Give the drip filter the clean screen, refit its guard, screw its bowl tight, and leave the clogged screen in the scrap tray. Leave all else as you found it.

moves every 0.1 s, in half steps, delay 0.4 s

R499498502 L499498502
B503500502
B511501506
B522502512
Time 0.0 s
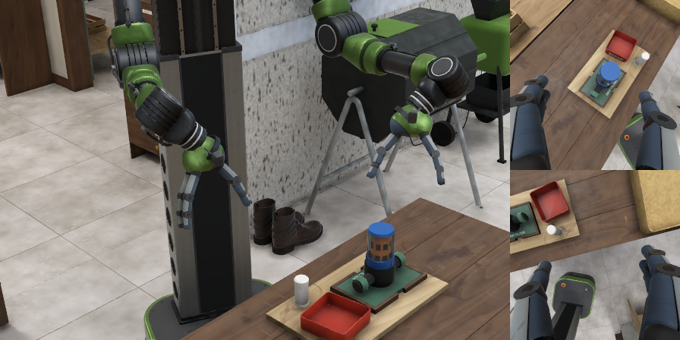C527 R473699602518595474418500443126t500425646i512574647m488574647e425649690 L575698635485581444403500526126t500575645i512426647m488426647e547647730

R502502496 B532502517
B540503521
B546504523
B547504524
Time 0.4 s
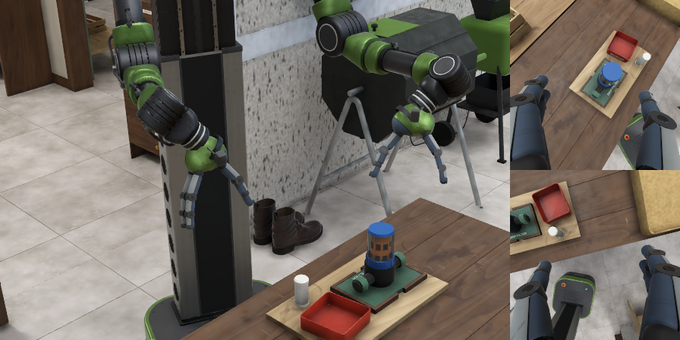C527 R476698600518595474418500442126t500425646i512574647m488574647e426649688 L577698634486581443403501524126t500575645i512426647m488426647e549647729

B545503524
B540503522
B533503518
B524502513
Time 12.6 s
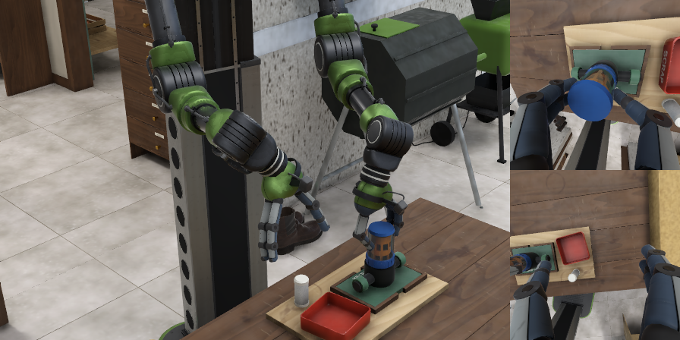C527 R513698571521595477426500432126t500425646i512574647m488574647e454650652 L560727619518597518429525434049t500532644i512467647m488465647e543651704

L502496501498466499500t500501500i500499500m500499500
Lt500502500i500498500m500498500
Lt500502500i500497500m500497500
Lt500503500i500496500m500496500
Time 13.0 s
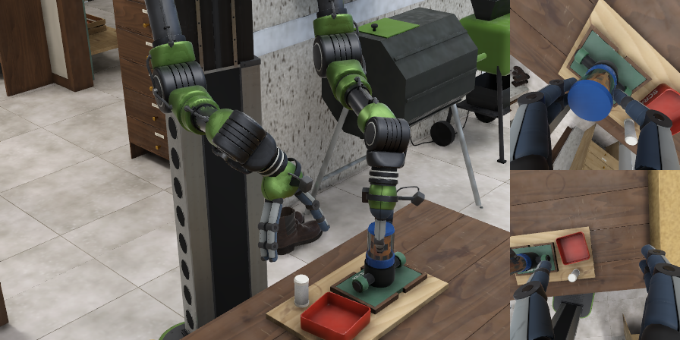C527 R513698571521595477426500432126t500425646i512574647m488574647e454650652 L561727619504597525484525404049t500533644i512467647m488465647e543652705

Lt500507500i500492500m500493500
Li500494500m500495500
Lm500498500
Lt500502501
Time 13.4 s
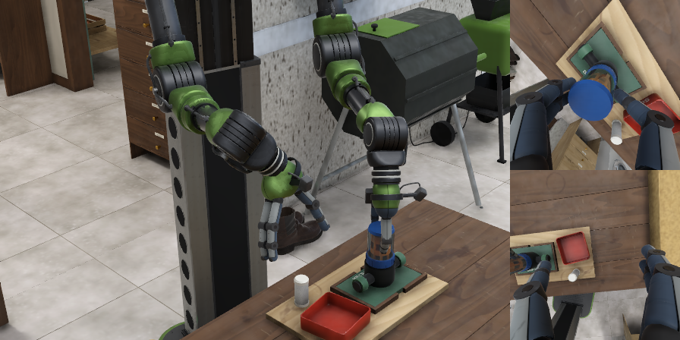C527 R513698572521595477426500432126t500425646i512574647m488574647e454650652 L561727619500597524498524403055t500536645i512465647m488462647e543652706

hold
L499500504m500501500
hold
hold
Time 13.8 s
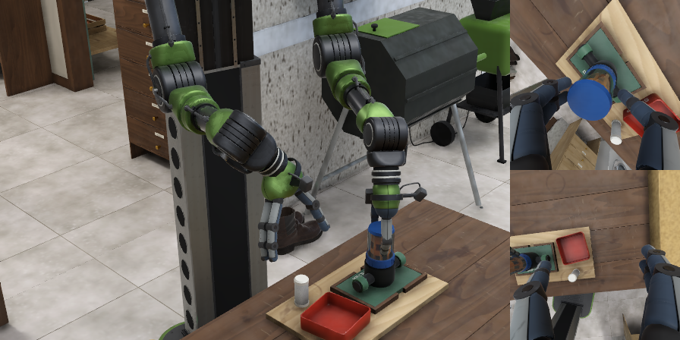C527 R513698572521595477426500432126t500425646i512574647m488574647e454650652 L561727618500597524498524403068t500543645i512458647m488457647e543652705

L499500502
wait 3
L498498503500536500500
L497498505500574500500
L494498505500612500500
L494498505500630500500
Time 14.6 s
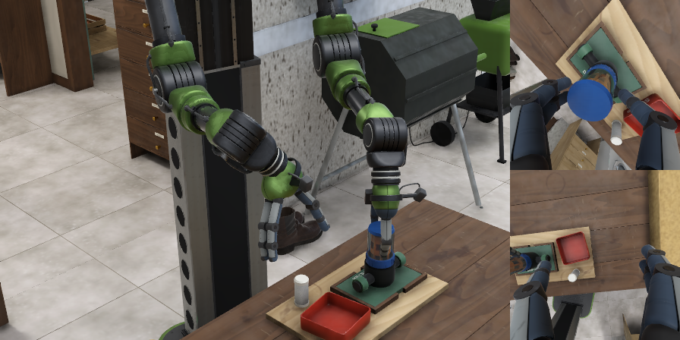C527 R513698572521595477426500432126t500425646i512574647m488574647e454650652 L561727619500597524498524403068t500543646i512458647m488458647e542652705

L495498504499640502500
L495498504499644502500
L495498504499644502500
L495498507499644502500
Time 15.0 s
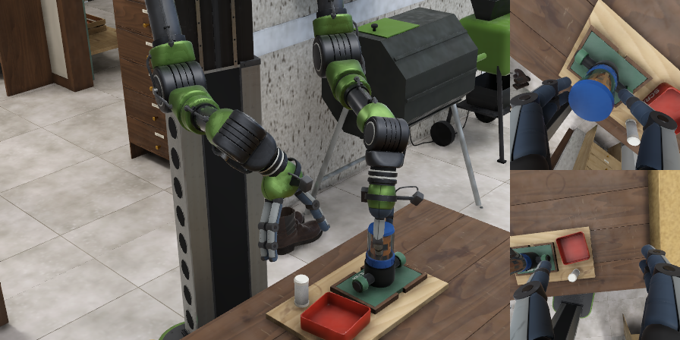C527 R513698572521595477426500432126t500425646i512574647m488574647e454650652 L561727619508597523468525409068t500543646i512458647m488458647e543652705

L497498508499644502500
L499498509502644501500
L500498507502646501500
L500498507502646501500
